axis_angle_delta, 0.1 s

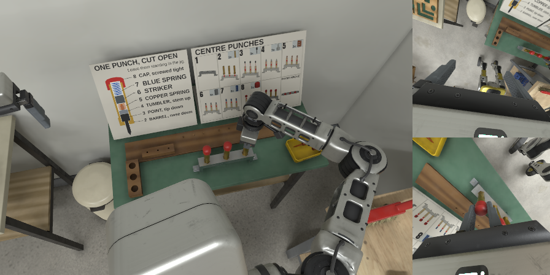R 478 -277 153, 0 0 -100, -81 59 0, 26. L 472 255 540, 0 0 -100, 0 -100 0, 110. Base. Camera 102 -10 1024, 44 -14 -89, -31 -95 0

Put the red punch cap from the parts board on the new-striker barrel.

right position: 0.0 0.0 -0.1; rotation: 0.00 0.00 -1.00 27.5; gripper: 0.0
left position: 0.0 0.0 0.0
base: 0.0 0.0 0.0
